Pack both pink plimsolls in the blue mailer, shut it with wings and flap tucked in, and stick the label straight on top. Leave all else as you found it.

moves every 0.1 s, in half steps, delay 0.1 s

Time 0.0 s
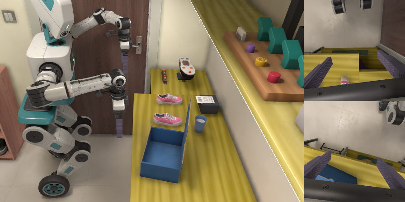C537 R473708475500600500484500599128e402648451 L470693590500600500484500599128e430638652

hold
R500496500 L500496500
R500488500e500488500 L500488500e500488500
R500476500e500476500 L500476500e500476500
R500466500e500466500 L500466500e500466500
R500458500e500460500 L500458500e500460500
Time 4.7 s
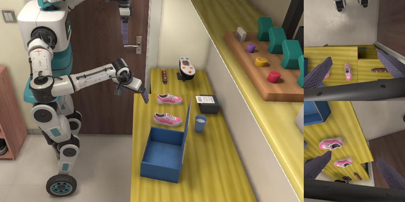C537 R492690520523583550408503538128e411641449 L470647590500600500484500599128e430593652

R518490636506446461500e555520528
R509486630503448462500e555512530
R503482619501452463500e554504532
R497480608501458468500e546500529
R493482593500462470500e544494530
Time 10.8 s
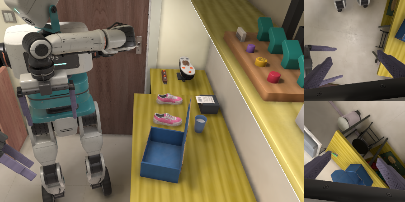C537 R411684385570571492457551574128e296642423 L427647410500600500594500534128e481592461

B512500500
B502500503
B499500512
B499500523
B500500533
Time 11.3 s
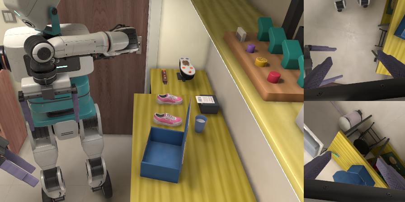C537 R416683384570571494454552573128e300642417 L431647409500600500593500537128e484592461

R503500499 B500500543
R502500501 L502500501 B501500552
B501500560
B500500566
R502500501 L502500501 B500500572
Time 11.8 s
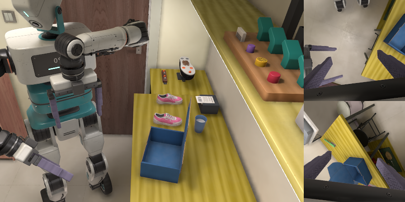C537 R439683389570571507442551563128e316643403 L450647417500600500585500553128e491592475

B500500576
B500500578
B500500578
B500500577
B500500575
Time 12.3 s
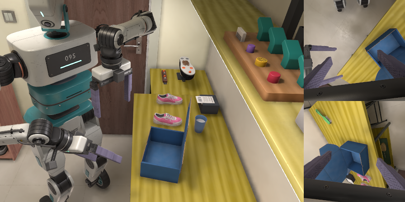C537 R477683409564571529425551542128e359643382 L477647439500600500564500577128e498592510

B500500572
B500500567
B500500560
B500500552
B500500544
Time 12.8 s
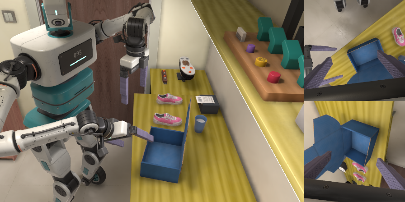C537 R499683432556571543417551522128e391643377 L493647460500600500543501590128e496592535

R499500497 B500500535
B500500524
L499500497 B500500513
R497500497
L499500497
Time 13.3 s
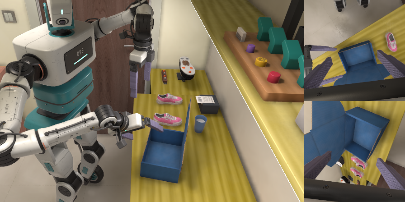C537 R505683440552571548416551516128e402643377 L497647468500600500536500593128e494592542

hold
hold
hold
L505510509499498502460
L513524521498498504460
L525544537497496507460
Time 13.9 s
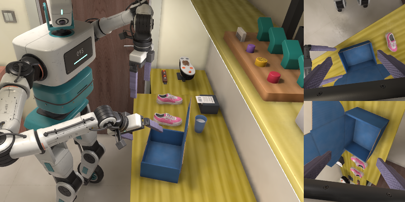C537 R505683440552571548416552516128e401642377 L497648469499600499535501594128e495594545

L535558550495492511500
L542568559494492513474
L544574565494492513500
L543576566496490514500
L544576565496490514500
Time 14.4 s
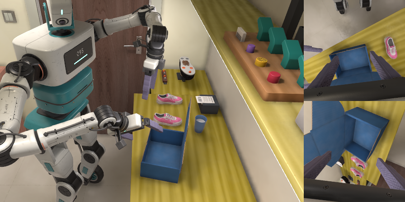C537 R505683440552571548416551516128e401642377 L508666484489599494528509596087e504607564

L546576565496492514500e510546563
L546576565496492514500
L544574565496490514500
L546574565496490514500
L546574565496492514500
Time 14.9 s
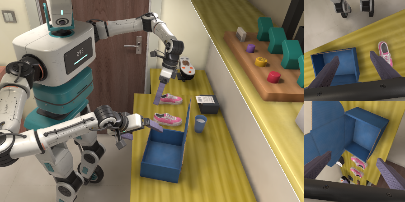C537 R505683440552571548416551516128e401643377 L519684500477597489519515597087e505618577

L544574565496492514500
L544574565498492514500
L546574565498492514500
L544574565498492514500
L543572562499492513500
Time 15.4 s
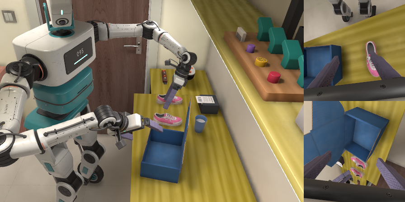C537 R505683440552571548416551516128e402643377 L532707520463592483508521597087e505634584

L538562553498492510500
L528548540499494508500
L517526522
hold
hold
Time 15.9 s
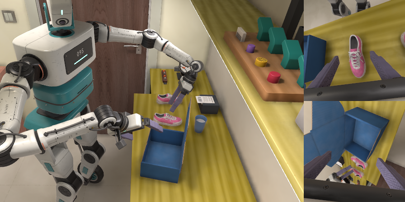C537 R505683440552571548416551516128e402643377 L539719531457588480501523597087e505641580

hold
L496512498
L489524495500502500500
L480542491500506500500e501512494
L473556486500506500500
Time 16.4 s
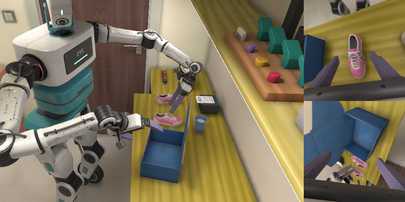C537 R505683440552571548416551516128e402643377 L538723530457588480502523597087e505642580

L469562487500504500500
L471558487500502500460
L478546491500502500460
L482536492500500500460
L491520496
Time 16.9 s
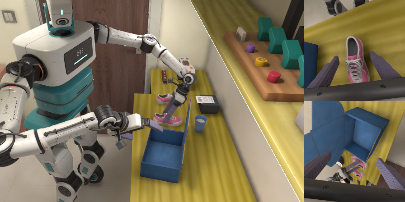C537 R505683440552571548416551516128e402643377 L531738527456588482505522597087e504649579

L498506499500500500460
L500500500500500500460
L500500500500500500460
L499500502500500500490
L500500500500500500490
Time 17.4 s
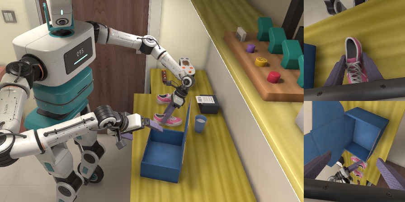C537 R505683440552571548416551516128e402643377 L530739527456588482505522597043e504649579

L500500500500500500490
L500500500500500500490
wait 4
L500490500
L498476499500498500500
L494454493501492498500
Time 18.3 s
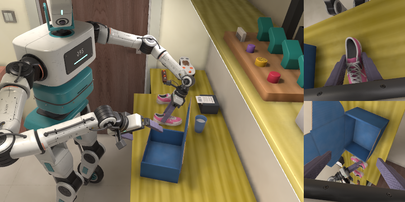C537 R505683440552571548416551516128e402643377 L530737527456588482505522597042e504648580

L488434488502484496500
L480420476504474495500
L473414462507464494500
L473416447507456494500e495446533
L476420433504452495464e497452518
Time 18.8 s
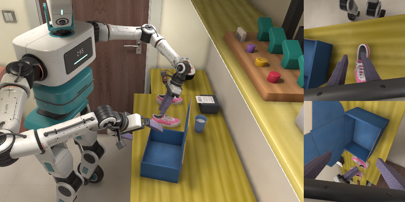C537 R505683440552571548416551516128e402643377 L524716518468592476479518596032e502635592

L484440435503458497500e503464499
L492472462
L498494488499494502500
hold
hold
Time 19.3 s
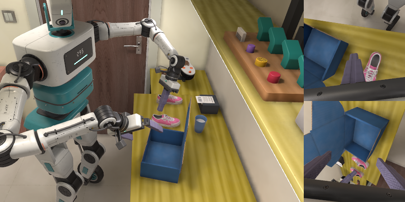C537 R505683440552571548416551516128e402643377 L522708509474592471461517590000e502630592

hold
L504504506500504500540
L510508513499508502540
L517516522497516503540
L522524531497522503540
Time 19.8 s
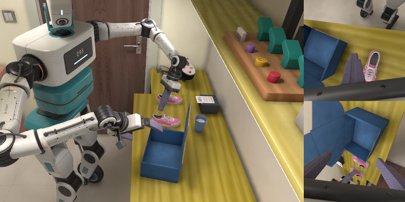C537 R505683440552571548416552516128e402643377 L524710512471592472467518593008e502632592

L525528537497526503540
L528528540497528503540
L530530541496528505539
L528530540496528505500
L524534536497526503500
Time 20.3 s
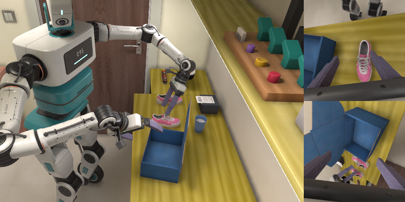C537 R505683440552571548416551516128e402643377 L532718523461589477491521597087e504638586

L516540529497524501500
L500548515500516500500
L488556502500508500500
L479558493
L473556491500500500460
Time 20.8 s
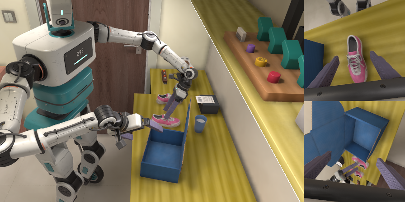C537 R505683440552571548416551516128e402643377 L531731526457588481503523597087e504646581

L476546490500500500460
L484536491501500498460
L492520494
L496506498500500500500
L499500502500500500460
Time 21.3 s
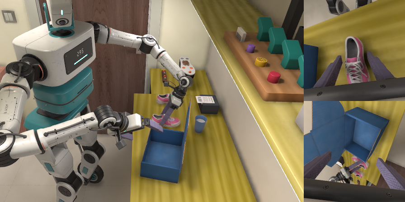C537 R505683440552571548416551516128e402643377 L527739524457588481503522597049e503649581

L500498500500500500460
L500498500500500500490
L500498500500500500490
L500500500500500500490
L502500501500500500490
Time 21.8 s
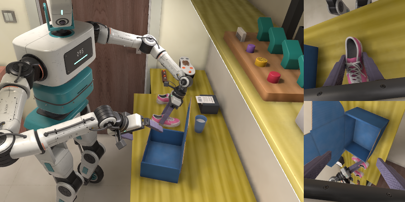C537 R505683440552571548416551516128e402643377 L527739524457588481503522597044e503649581

L500500500500500500490
L500500500500500500490
hold
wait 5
L500488500
L498472499500498500500e504478511
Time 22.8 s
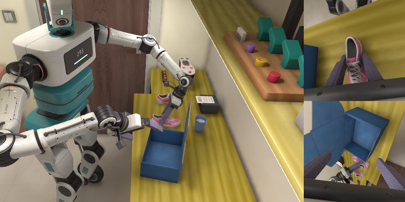C537 R505683440552571548416551516128e402643377 L527739524457588481503522597042e503649581

L492446492501490498500
L486422483503480497500
L477408468506466496500
L470404452507456494500
L475410433505450493500
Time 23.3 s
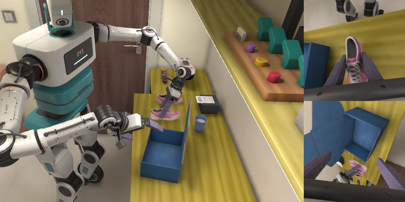C537 R505683440552571548416551516128e402643377 L524723521463590478489520597042e503639590

L482418416504446495500
L492432401503446497500e510458472
L501446392502446496500e516458448
L510462385499446497500
L516476381496446498500
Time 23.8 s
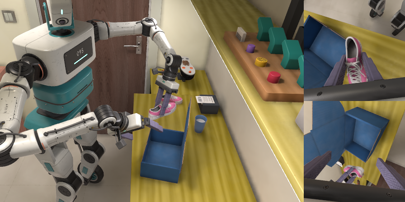C537 R505684440552571548416551516128e402643377 L521702494483593467441517579042e505625583

L524488378494444498500
L526504378492444499500
L526518383489446500500
L528532390489448500500
L522538407489454500500
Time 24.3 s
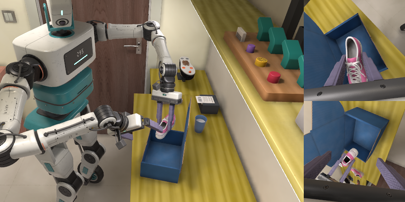C537 R505683440552571548416551516128e402643377 L527702461503591458410521539042e507625558

L517536431489464500500
L509522465494480499500
L504510491
hold
hold
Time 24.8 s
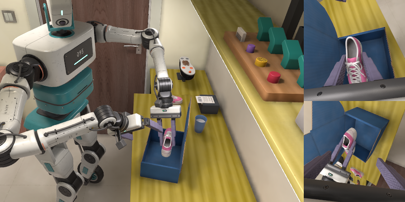C537 R505683440552571548416551516128e402643377 L530709449512588455404522517042e506628550

hold
hold
L502512501e499500497
L506530501
L509552499
L512570498
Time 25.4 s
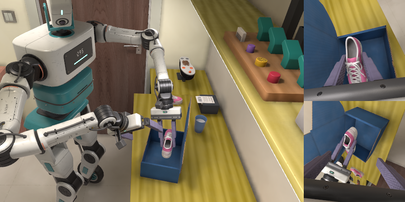C537 R505683440552571548416551516128e402643377 L531713449512588455404522518042e505631548

L515580500
L516582498
L513572499
L509556499
L507536499
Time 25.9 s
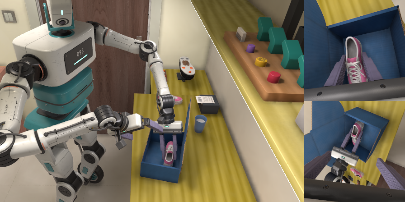C537 R505683440552571548416551516128e402643377 L534732449512588455404522518042e503643544

L504524500501500498514
L503512499
hold
hold
hold
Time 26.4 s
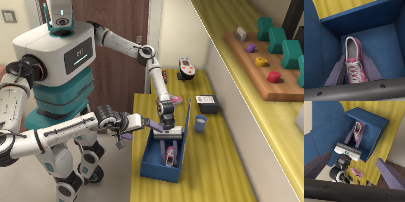C537 R505683440552571548416551516128e402643377 L536738448512588455404523518056e502647542

hold
hold
hold
L499490506
L497478512
L494456524
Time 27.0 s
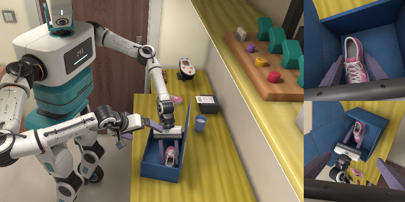C537 R505683440552571548416551516128e402643377 L536737449513588455404523518056e503645544

L490436535
L489416545499498502500
L488408558501492503531e517424568
L490416574502480505500e508420573
L492432590504468511500
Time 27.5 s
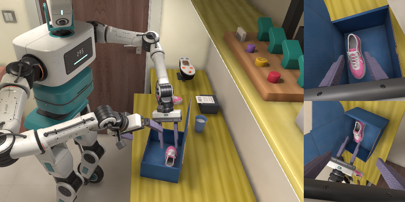C537 R505683440552571548416551516128e402643377 L533717461514588456403522513058e507627561

L494456606505456513500
L497474618507446514500
L497490625505442513500
L498500627503440512500
L498508627502440510500e475488583
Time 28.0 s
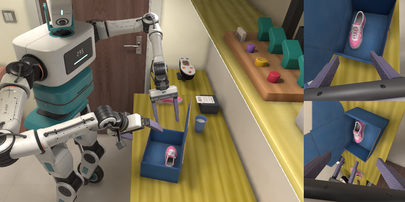C537 R505683440552571548416551516128e402643377 L531708492522592467406512469087e503617585

L498512627503440508500e472494581
L498516627501440507500e467504582
L498518626499440506500e461524586
L497520625498440504500e454538587
L496520627497440501500e447532584
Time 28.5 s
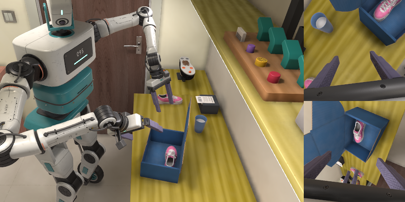C537 R505683440552571548416551516128e402643377 L530711526531593482437506423087e493621609

L497520625496442498500e442526575
L497522623497442497500e437536571
L497522623495442496500e427540569
L498518621496444494500e428526563
L496514605496452494500
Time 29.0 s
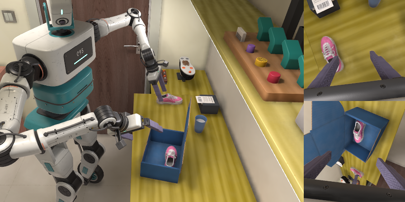C537 R505684440552571548416551516128e402643377 L529717560539592497487502401087e474630629

L498512582496462494500
L499508548497478497500
hold
hold
L501500498502500501500
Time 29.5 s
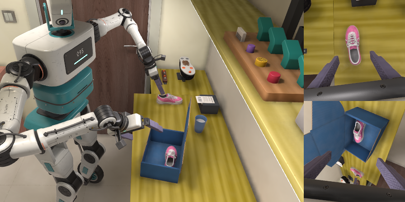C537 R505683440552571548416551516128e402643377 L529719575542591504511499401087e466631633

hold
hold
L506510501
L514524502
L522544505500502500500
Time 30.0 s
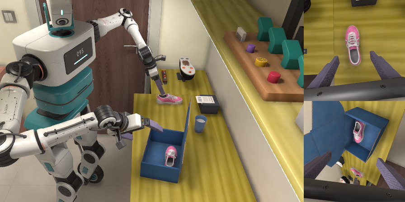C537 R505683440552571548416551516128e402643377 L530720575542591505511500401087e468631632

L530556506
L531562504500502500500
L529558504500502500460
L523550503500500500460
L517536501500500500460
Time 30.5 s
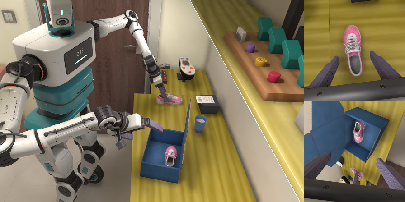C537 R505683440552571548416551516128e402643377 L537736576542591504510500400087e477634626

L509520499500500500460
L502506501499500497460
L500502500498500499490
L500502500500500500490
L500502500500500500490
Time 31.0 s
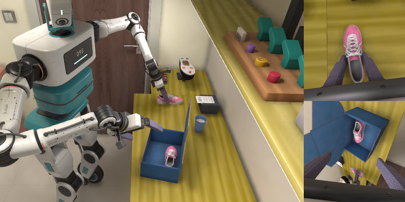C537 R505683440552571548416552516128e402643377 L539739576542590504510500400042e478634625

L500502500499500502490
L500502500499500502490
L500502500500500500490
hold
hold
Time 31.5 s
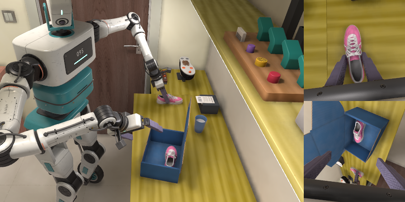C537 R505683440552571548416551516128e402643377 L539739576543590504510500400041e478634625

L500490500
L499476497501502503500
L498456480503510503500
L491444455502522505500
L487444425503534508500
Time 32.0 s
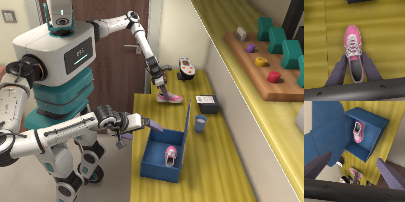C537 R505683440552571548416551516128e402643377 L538733573541591503504501400041e477633626

L483448403506544511500
L481448392506550511500
L480448389504552511500
L481450387501554509500e546472448
L482450386499554508500
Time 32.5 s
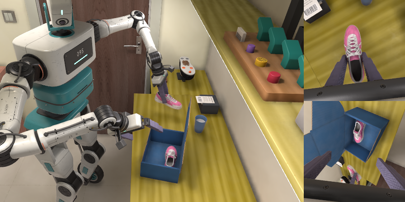C537 R505683440552571548416551516128e402642377 L533717543528595490456503410041e488627616

L482454386499554506500
L480458385498554506500
L482460384497554503500e538480431
L481466383495554502500e535486428
L479476380493554501500e532494425
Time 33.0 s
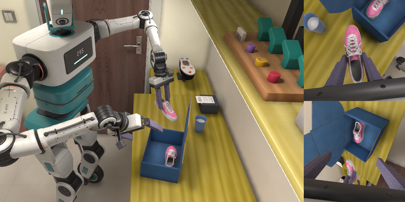C537 R505684440552571548416551516128e402643377 L528706511514596477417499444041e500622597

L480484378491554501500e529504421
L480494378490554498500e526510413
L478504378488554497500
L478510379486554496500
L480516385485550494500
